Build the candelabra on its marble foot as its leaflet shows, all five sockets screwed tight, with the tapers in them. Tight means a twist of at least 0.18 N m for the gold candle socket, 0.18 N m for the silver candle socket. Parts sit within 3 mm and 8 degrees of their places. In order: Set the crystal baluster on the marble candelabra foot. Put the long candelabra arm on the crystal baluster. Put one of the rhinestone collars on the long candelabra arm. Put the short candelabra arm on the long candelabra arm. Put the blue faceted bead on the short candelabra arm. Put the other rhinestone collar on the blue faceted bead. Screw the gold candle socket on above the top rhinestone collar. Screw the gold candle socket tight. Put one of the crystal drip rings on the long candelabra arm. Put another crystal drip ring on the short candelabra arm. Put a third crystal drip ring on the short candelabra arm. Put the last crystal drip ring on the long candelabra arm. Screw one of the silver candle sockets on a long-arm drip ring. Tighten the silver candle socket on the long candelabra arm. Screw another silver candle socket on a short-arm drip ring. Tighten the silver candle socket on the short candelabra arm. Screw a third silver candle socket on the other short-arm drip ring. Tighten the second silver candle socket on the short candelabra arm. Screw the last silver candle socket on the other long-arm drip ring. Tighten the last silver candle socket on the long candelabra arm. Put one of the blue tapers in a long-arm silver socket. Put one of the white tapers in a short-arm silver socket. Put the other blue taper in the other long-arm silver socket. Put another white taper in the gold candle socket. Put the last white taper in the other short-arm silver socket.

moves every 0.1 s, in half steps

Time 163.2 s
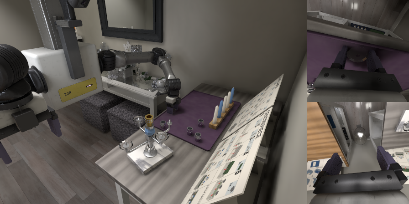C529 R428570328500600500563500578094e351551329 L528649486500600500559500581053e507579562

L499480492e504490494
L499458479e509484488
L497444450500502500500
L492440426
L491438412
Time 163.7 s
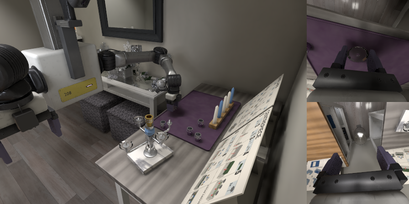C529 R428570328500600500563500578094e351551329 L527640479500600500559500581053e511576555

L493436411500502500500
L491436412
L491436412
L491438412500502500500e527474416
L493438411e520468414
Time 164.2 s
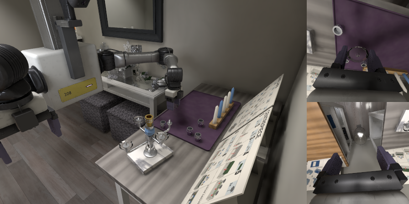C529 R428570328500600500563500578094e351551329 L525621452500600500560500580053e520571534

L493440409
L490442408
L491454403500502500500
L490470397
L490490395500502500500
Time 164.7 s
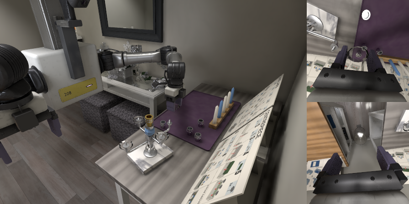C529 R428570328500600500563500578094e351551329 L523608429500600501561500579053e522565508

L489502400
L492512420498502501500
L495514446
L499510475
L499504492499500498500
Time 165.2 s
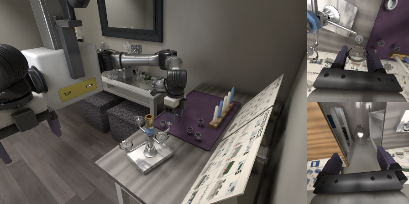C529 R428570328500600500563500578094e351551329 L520609407499600500562500578053e519566489

L500500500
hold
hold
hold
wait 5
L487502511
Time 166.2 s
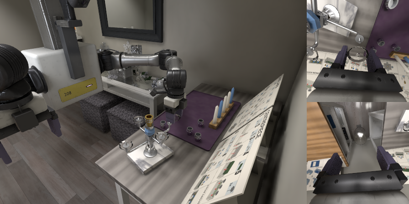C529 R428570328500600500563500578094e351551329 L520609407500600500562500578053e519566489

L476504521
L477510519
L485514512
L493514505e501500508
L498512501
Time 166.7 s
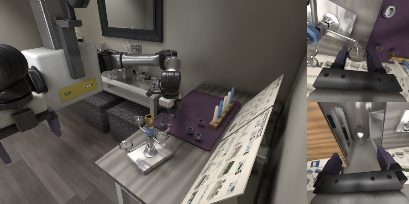C529 R428570328500600500563500578094e351551329 L516612411500600500562500578053e520567493

L500510500
L500512500
L500516500
L500516500
L500514500
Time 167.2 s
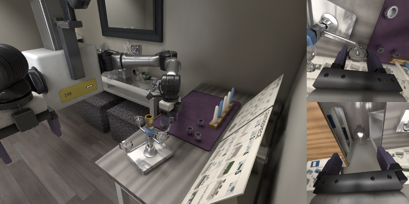C529 R428570328500600500563500578094e352552329 L516615411500600500562500578053e520569493

L500514500
hold
L500504500
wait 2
L500500500500500500511
hold
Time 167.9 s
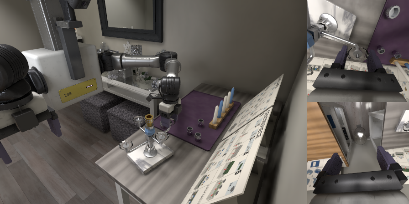C529 R428570328500600500563500578094e352552329 L516617411500600500562500578053e520570493

hold
hold
hold
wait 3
L503480501
L509458507500496500500
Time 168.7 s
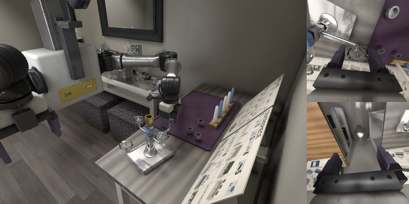C529 R428570328500600500563500578094e352552329 L516617411500600500562500578064e520569493

L532452524500482500500
L555462542500470500495
L567488550500464500500
L569512550500464500500
L569532550500464500500
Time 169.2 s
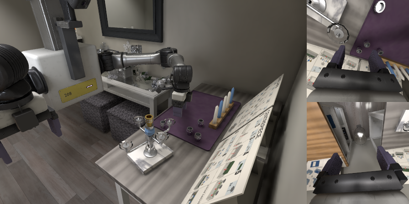C529 R428570328500600500563500578094e352552329 L530610422500600500540500592064e522567503

L570542551500462500500
L570550551500462500495
L570552551500464500500e503518531
L570556551500464500494e500514530
L569556550499462498500e499520526
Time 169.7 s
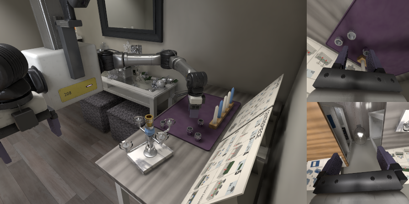C529 R428570328500600500563500578094e351551329 L547621434499600500509500600050e522572513

L561552546502466499500
L553544540500472500500
L537532527499480498500
L523520517499488498500
L512508509500494500500
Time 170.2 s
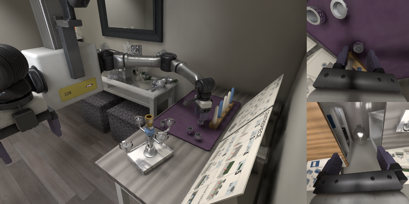C529 R428570328500600500563500578094e351551329 L562634445500600500482500598048e522577516

L506504504500496500500
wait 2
L500500500
hold
L500502500
L500514500
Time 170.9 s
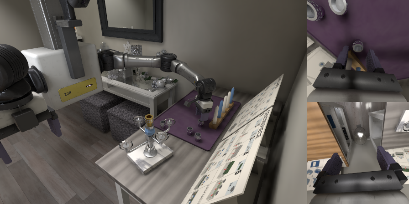C529 R428570328500600500563500578094e351551329 L563634445500600500480500598048e522577516

L500528500
L500540500
L499542498
L499532498
L500520500
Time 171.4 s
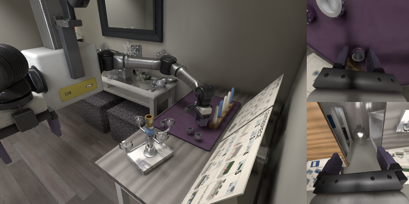C529 R428570328500600500563500578094e351551329 L562643445500600500480500598048e522581514

hold
L500502500
L500500500500500500460
L500500500500500500460
L500500500500500500460
hold
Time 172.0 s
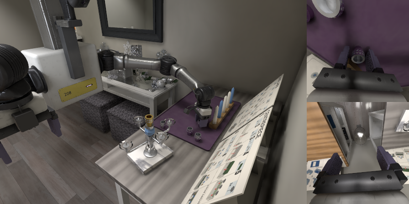C529 R428570328500600500563500578094e351551329 L563645445500600500480500598040e522582514

L500500500500500500460
hold
hold
hold
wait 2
L495482493500496500500
